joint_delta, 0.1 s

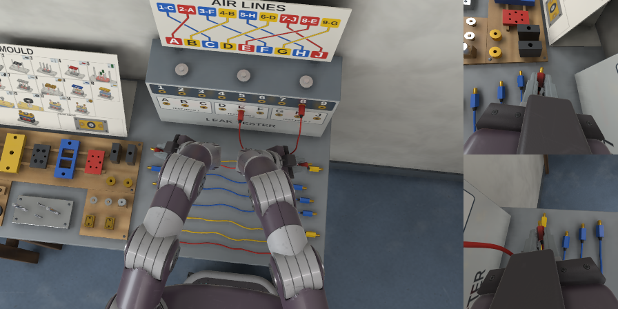R joints -22 64 17 75 114 -51 -27, 525 -172 71, 23 -67 -70, -96 -28 -5, 15. L joints -14 64 17 80 106 -49 -25, 525 242 70, 20 69 -69, 97 -25 3, 15. Torso joints 783. Base. Camera 127 -17 1487, 28 3 -96, 11 -99 0

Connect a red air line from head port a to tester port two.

R449362582642395556624485 L513355606650298545657485 B500500500
